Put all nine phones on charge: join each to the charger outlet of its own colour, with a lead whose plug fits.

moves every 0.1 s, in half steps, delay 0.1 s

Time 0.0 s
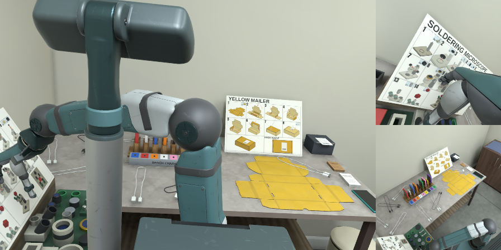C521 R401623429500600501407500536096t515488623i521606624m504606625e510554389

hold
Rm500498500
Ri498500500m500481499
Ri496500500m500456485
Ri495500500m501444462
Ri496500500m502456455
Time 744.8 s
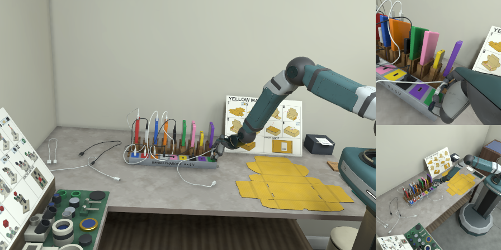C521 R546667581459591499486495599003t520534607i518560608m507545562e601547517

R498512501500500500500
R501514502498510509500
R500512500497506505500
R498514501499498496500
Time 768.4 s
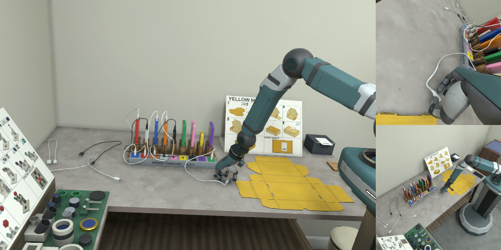C521 R562678548532595504414527543005t518531609i518560608m506543574e596539509

Rt499502498
hold
Ri499500500
R502500499
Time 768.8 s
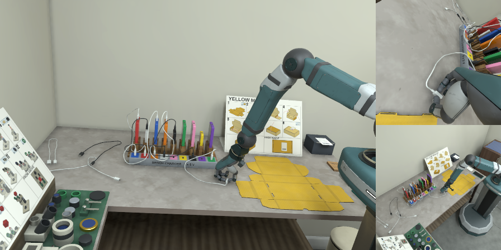C521 R562678548532595505414527543003t518534607i518560608m506543574e596539509

R502488499
R500478500500498500500t500501499i500499500
R497482503504490499500t500502498i500498499m500500499
R495494504508482498500t500502500i500497500m500501500
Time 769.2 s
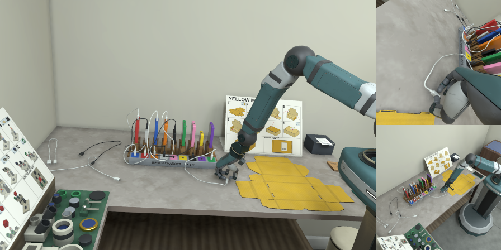C521 R562675548532594506413527542002t517534606i518560608m506543574e596537509

R493498504510478497500t500501499i500498499m500500499
R493500504510478497500t501504498i501496498m500500497
R495504504508486498500t500499500i500499500m500500501
R496508501t500502499i500497499m500500499
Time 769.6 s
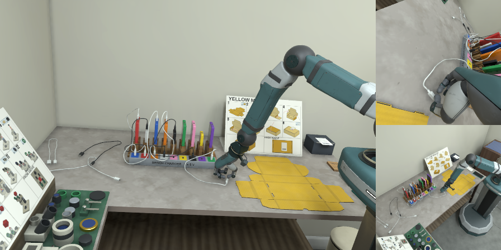C521 R561675549533593517408527530000t518537605i519557606m506543572e595537508

R498510499t500499501i500501501m500500502
R500510500t500503499i500497499m500500499
R504506499t500499501i500502501m500500502
R508504498t500499502
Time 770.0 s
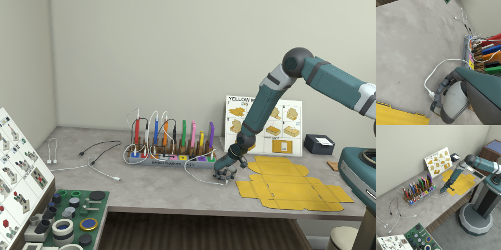C521 R561677549533593518408527529000t518538604i519556606m507543573e595539509

R508504498
R510504497t500498503
hold
Rt500497503
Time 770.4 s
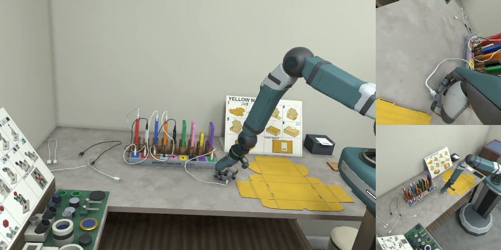C521 R562677549533593518408527530000t517538605i519558607m507543575e595538509

Rt501497503
Rt501497503
Rt501497503
hold
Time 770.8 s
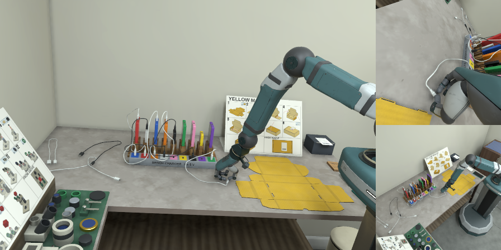C521 R562676549533593518408527530001t517535606i519558607m507543575e595538509

R501504502500502500500t501500502
Rt500502501
R500500500500500500500t500502500
Rt500502498i500499500
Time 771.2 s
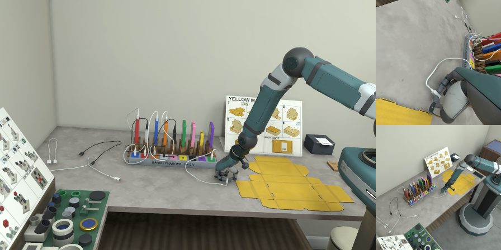C521 R562677549533593518408527530001t518534609i519558607m507543575e595538509

Rt500505496i500497499m500500498
Rt501507494i501494497m500500497
R502500499501502502500i501494497
R504502501501504504500m500500497
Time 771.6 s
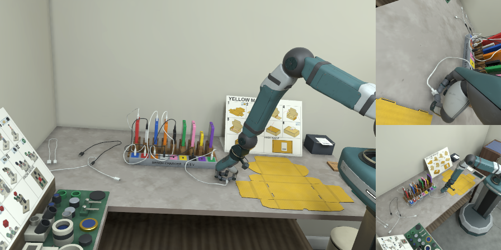C521 R562677549533593518408527530000t518537606i519557607m507543573e595539509

R504502501502508508500t500505498m500500497
R504504501503514512500m500500497
R504504499503512512500t500504498i501496498m500500497
R502504499502506506500t500503499i500497499m500500497
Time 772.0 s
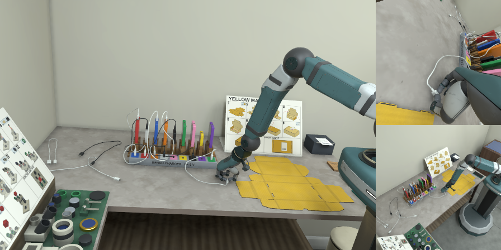C521 R563678549528594517409520537000t518537606i519556607m507544569e596539509

Rt500502499i500498499m500500497
Rt500501500m500500497
Ri500499499
Rt500501500i500499500m500501500
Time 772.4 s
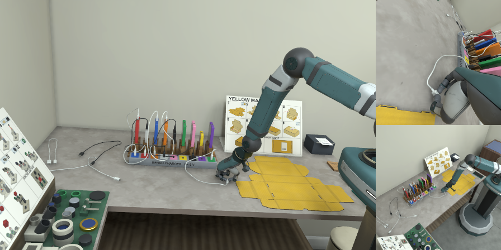C521 R563678549527595517410518539000t518537606i519556607m507544566e596539509

R500502500t500500499i500501500m500500502
R499502496504504507500t500498500i500502500
R500502492508512519500i500502500
R500502492512518526500
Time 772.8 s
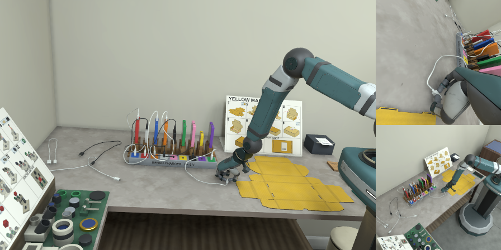C521 R563678548523595519410514542000t518536605i519558607m507544567e596539509

R501504496514516527500i499502500
R502506499510510520500m500500503
R502504499505504509500t500499501i500502501m500500505
Ri500501501m500500506
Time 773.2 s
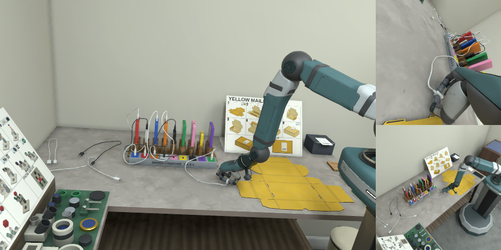C521 R562679548509596525414495551002t518535606i518560607m507543568e595542510

Rt500500501i500500501m499500505
Rt500505500i500495500
hold
Ri501495500
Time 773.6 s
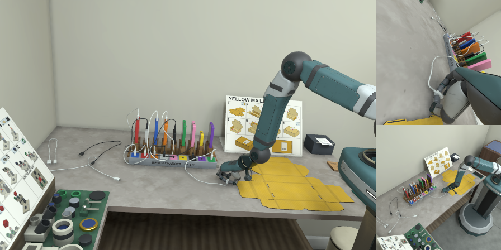C521 R562679548509596525414495551000t518536606i518559608m506543574e595542510

Rt500498499i500499499
Rt500500498i500497498m500500499
Rt501502497i501496497m501500497
Ri501497498
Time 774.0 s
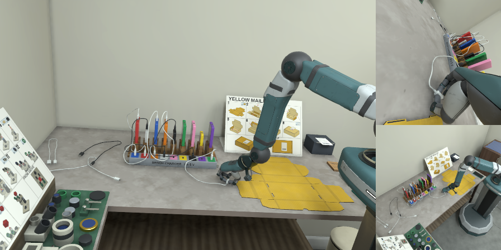C521 R562679548509596525414495551000t518536606i519557608m506543574e595542510

Rt501504499i501497499m500500497
Rt500503499i500497499m500500497
Rm500500497
Rt500503499m500500497
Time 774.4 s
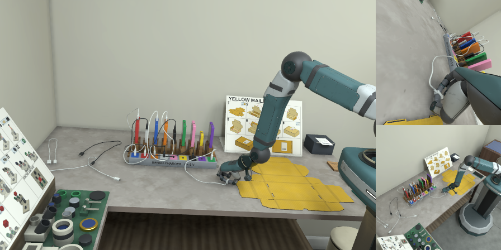C521 R562679548509596525414495551000t518537606i519556607m506543570e595542510

R497500503506492498500m500500497
R492500509517482493500
R488498510522474489500t500504499m500500497
R486498510524474489500
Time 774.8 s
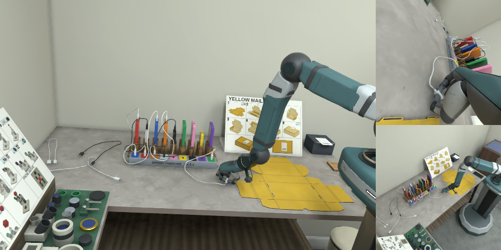C521 R561679549510594533410495542000t518537606i519556608m507543566e595543510

R485498513526474490500
R485500513527476492500i501496498m500501498
R487500512527478492500
R487500512529478493500
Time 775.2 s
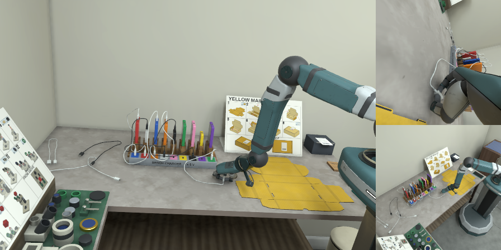C521 R558678553509585553403495523000t518537606i519556608m507544564e593546510

R485500513532478495500
R487502512532480495500
R487502512532482497500
R487502512533484499500
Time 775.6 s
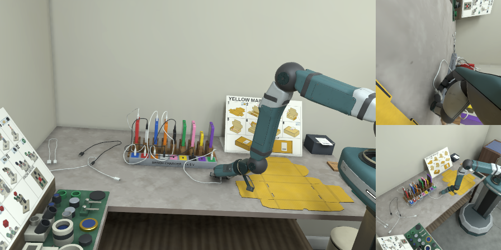C521 R555678556502569572400497506000t518537606i519556608m507544563e592551510

R487494512515494500500
R487480512488506501500
R489470512471514502500
R489468512468518503500
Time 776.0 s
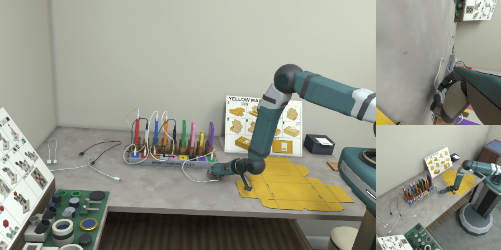C521 R552675559501567574400496505000t518537606i519556608m507544563e591552510

R487476512469520507500
R485486513472520510500
R484490511472522510500
R483492511472522512500
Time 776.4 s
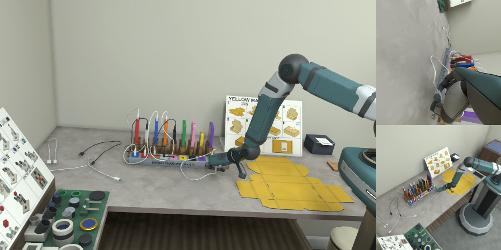C521 R549671561506582556402493521000t518537606i519556608m507544563e593544509

R483492511474524512500
R484494511474524512500
R486494510474524512500
R484494511476524511500
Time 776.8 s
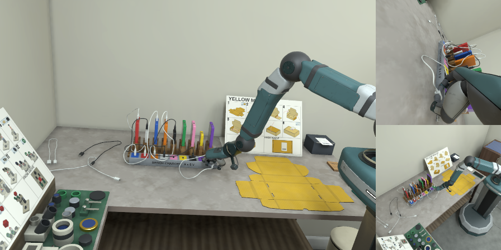C521 R546670563507592537409490540000t518537606i519556608m507544563e594542509

R484494511476524511500
R484494511476526511500
R484494511476526511500
R486494510478526511500
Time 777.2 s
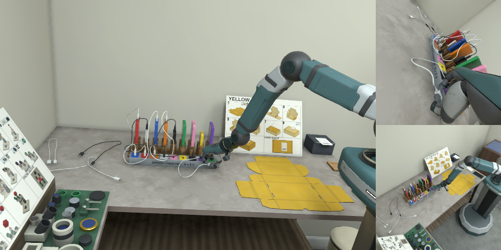C521 R542669565504598519419492558000t518537606i519556608m507544563e594542509

R490496507483520507500
hold
hold
R499500498501502502500
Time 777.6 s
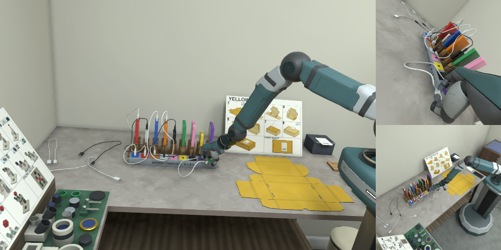C521 R540668565501600509427495568000t518537606i519556608m507544563e594542510

R498500494497512509500t501506497i501494497m500501500
R497504488491522519500t501507496i501493496
R494504485490526524500
R495506483490526524500
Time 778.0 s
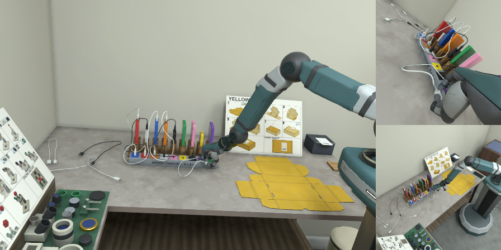C521 R539669564492600505436491576000t518537606i519556608m507545563e594542509

R495506485491524526500
R495506485489524526500
R493506483487524527500
R495506483487524527500
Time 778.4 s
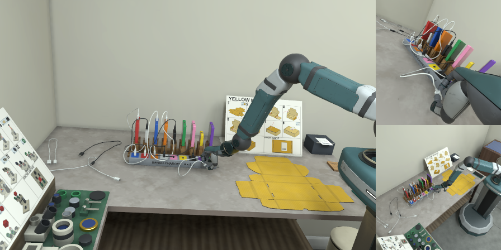C521 R537670560473596500453487587000t518537606i519556608m507545563e593544509

R495506485487522527500
R495506485487522527500
R497508482487522527500
R495508483487520527500
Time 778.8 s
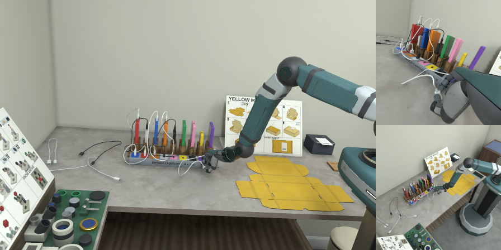C521 R536671556454589498472488595000t518537606i519556608m507545563e592546509

R495508483485520527500
R497510484485520525500
R499514488489514520500
R500520492495508512500
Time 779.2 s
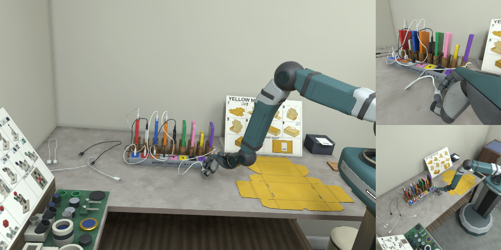C521 R534673553437578497489495599000t518537606i519556608m507545563e590550509

R501518498497504505500
R506514500
R511506501500502500500
R515504502500502500500
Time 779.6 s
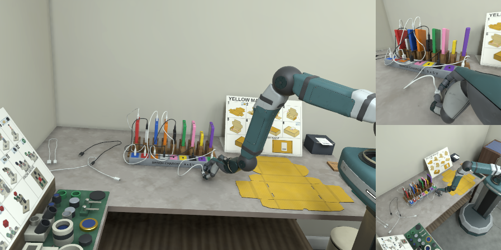C521 R535676552434575498492496600000t518537606i519556608m507545563e590554509

R515504502500502500500
R515506502500502500500
hold
hold
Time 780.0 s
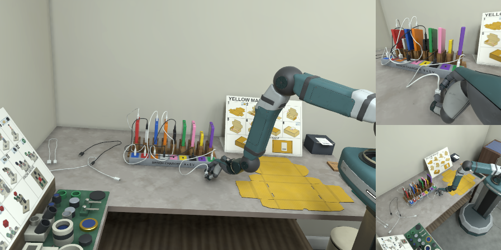C521 R538676553434575499494496600000t518537606i519556608m507545563e591554510

hold
hold
hold
hold
R507502502
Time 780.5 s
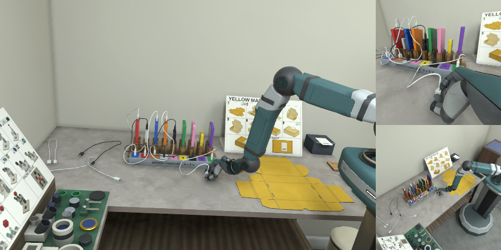C521 R538677553434575499494496600000t518537606i519556608m507545563e591555510

R513502502500502500500
R517504501
R515504502500502500500
R513506502500502500500
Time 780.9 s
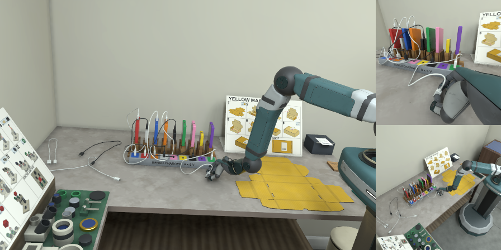C521 R540677553434575500495496600000t518537606i519556608m507545563e592555511

R513506500500502500500
hold
R502502501
hold
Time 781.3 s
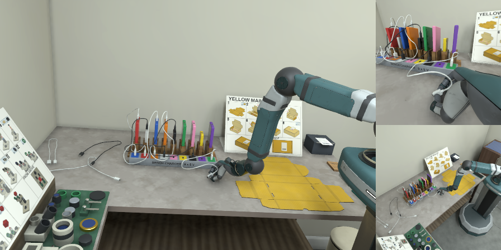C521 R543678553434575500496496600000t518537606i519556608m507545563e592555511

hold
hold
hold
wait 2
R502500499502492487500
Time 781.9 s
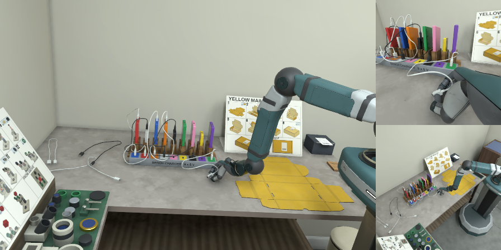C521 R543678553434575501496496600000t518537606i519556608m507545563e592555512

R504500501503484476500
R505500503504482472500
R505500503504480472500
R505500503507480473500
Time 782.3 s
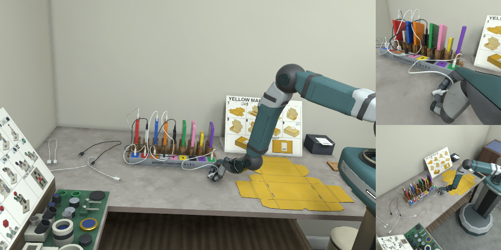C521 R544678553446584497486495599000t518537606i519556607m507545563e593552511

R505500503507478473500
R505500503507476475500
R503500503508476477500
R503502503510476476500
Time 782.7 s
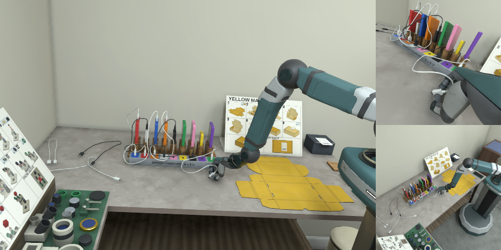C521 R546678554465593494469494595000t519538605i519556607m506545563e594548511

R503502503510476478500
R503502503511474480500
R503502503511474480500
R503504503511474480500
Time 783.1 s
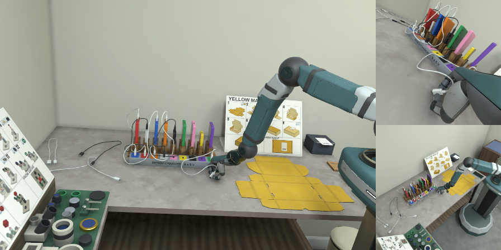C521 R547678555482598496451494587000t519538605i519556607m506545563e594546511

R501504502511476482500
R501504502507484489500
Rt500504499i501496499
R500498500
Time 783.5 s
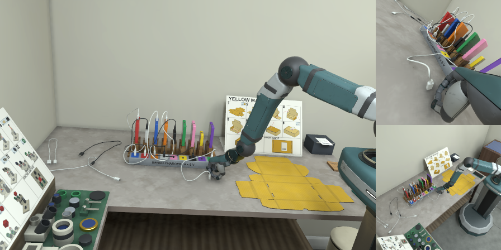C521 R548679555494600502436495577000t518541604i519552605m507545563e594546510

Rt499502502i500498502m500498511
Ri499499502
Rt500501500i499500500
R499492498502498499500i500498498m500500502
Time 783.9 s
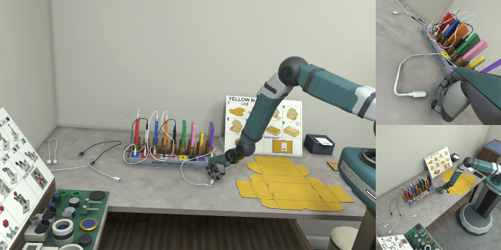C521 R548679555494600502436495577000t518541606i519552608m507543571e594546510

R496470495503492495500t500499499i500501499m500501501
R493456492506486492500t500496500i500505500
R492470486509478489500t500494500i499507500
R491492482512472484500
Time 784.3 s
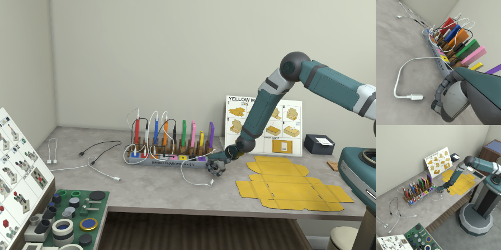C521 R547673554497600504432495573000t518539606i519554607m507544574e594541509

R491500482512470484500
R491500482513472486500
R490500480513472486500
R488500481512470484500
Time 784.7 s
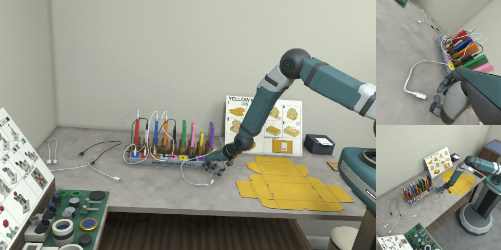C521 R545672551506599514417497556002t518535606i518559607m507544574e592539506

R489500483512470484500
R491500482513472486500
R492498479513472488500
R492502481511474488500
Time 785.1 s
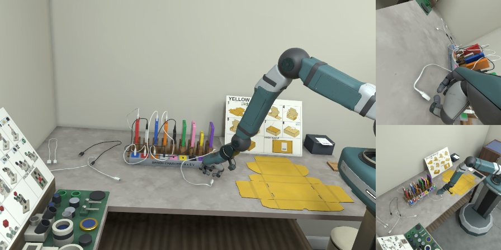C521 R544672547513596525407503536002t518535606i518559607m507544574e590539504

R494512487508482491500
R498520494505490494500
R501518498
R503512497
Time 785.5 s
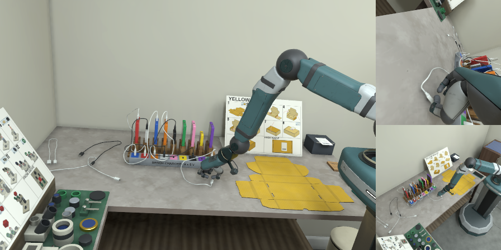C521 R543674545515593534403508523002t518535606i518559607m507544574e588540502

R504508499
R506508498t500500501
R508508500
R508506500
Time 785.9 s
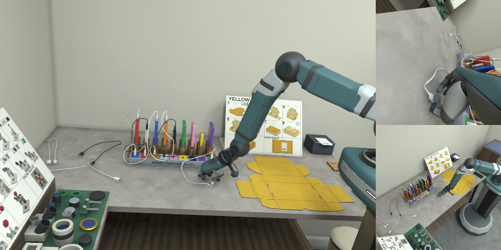C521 R543676545516593534403508523002t518534606i518559607m507544574e588542503

hold
hold
Rt500499500
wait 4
Rt500500501
R502500499
R506502498500502500500
